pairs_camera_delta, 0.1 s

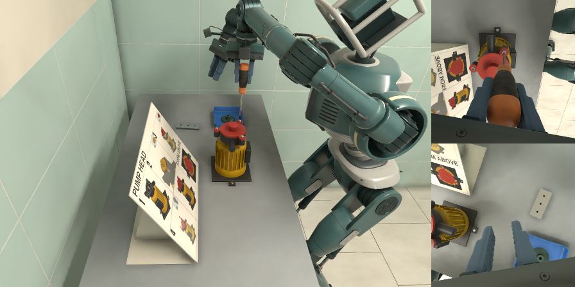R -6 -250 1230, -37 86 35, -53 -51 68, 24. L 88 -206 1069, -4 84 54, 99 12 -12, 29. Base. Camera 808, 3 -80 -59

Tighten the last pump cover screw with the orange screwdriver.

R: position x=+0 y=+0 z=+0 | L: position x=+1 y=-1 z=-1 rotation rx=+1.0 ry=-24.5 rz=-18.1 grip=-29
